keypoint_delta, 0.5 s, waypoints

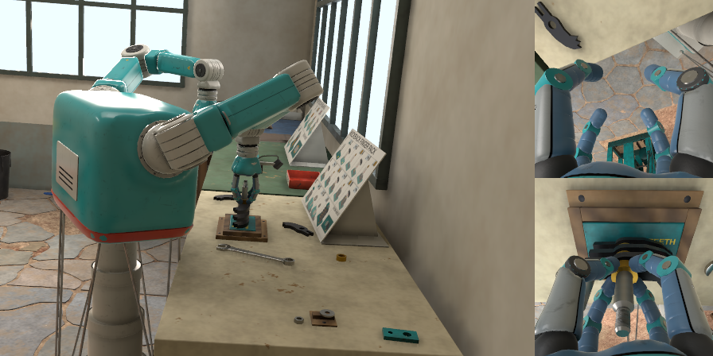R -29 457 1630, 1 100 2, -68 2 -73, 18, tips 0 -15 122, 16 0 122, 0 16 123, -16 0 123. L -168 333 1820, 0 100 0, 39 0 -92, 58, tips 0 35 123, 36 0 123, 0 -36 123, -36 0 123. Base. Camera 549, 2 23 97, 100 -8 0

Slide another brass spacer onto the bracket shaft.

R501500500503500505496501497t500497500i503500500m500503500r497500500 L500500500503500495499500505t500504500i503500500m500498500r497500500 B500500500
